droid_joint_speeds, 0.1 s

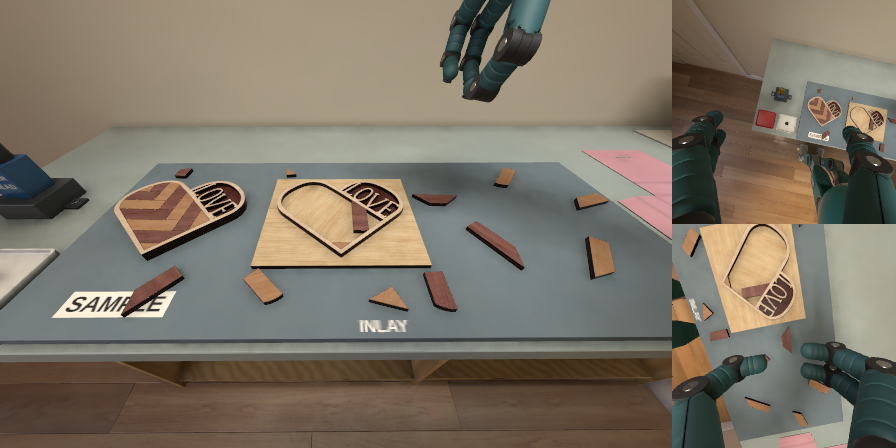R joints 72 51 -48 106 82 -97 73, 455 -132 171, 6 13 -99, 99 -14 4, 32, tips 0 -25 130, 12 24 130, -12 24 130. L joints 62 116 -7 106 -66 106 -54, 323 433 496, 41 7 -91, 17 -99 0, 126, tips 0 75 145, 12 -74 147, -12 -74 147. Torso joints 481. Base. Head 0 45. Camera 189 0 238, 71 0 -71, 0 -100 0

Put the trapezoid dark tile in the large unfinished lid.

[-0.10, -0.13, -0.22, -0.17, -0.20, 0.00, -0.12, 0.73, 0.000, 0.000, 0.000, 0.000, 0.000, 0.000, 0.000, 0.000, 0.000, -0.01, -0.01, 0.03, 0.00, -0.01, 0.01, 0.01, 0.00, 0.000, 0.000, 0.000, 0.000, 0.000, 0.000, 0.000, 0.000, 0.000, 0.000, 0.000, 0.000, 0.00, 0.00, 0.00]
